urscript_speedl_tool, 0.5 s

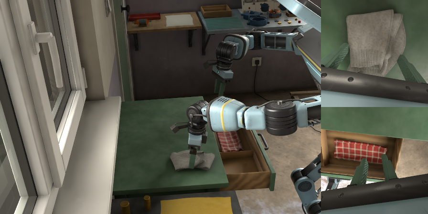R 230 845 1634, -16 98 -6, -37 0 93, 31. L 74 921 1245, -13 99 4, 12 -2 99, 110. Base. Camera 1058, -3 49 87, 100 6 0

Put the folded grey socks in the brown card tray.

speedl(in_tool([0.000, 0.000, 0.000, 0.00, 0.00, 0.00]), a=5) # right
rq_move(183) # right
speedl(in_tool([-0.004, 0.002, 0.030, -0.01, -0.01, 0.00]), a=5) # left
rq_move(1) # left
set_base([0.000, 0.000, 0.000])
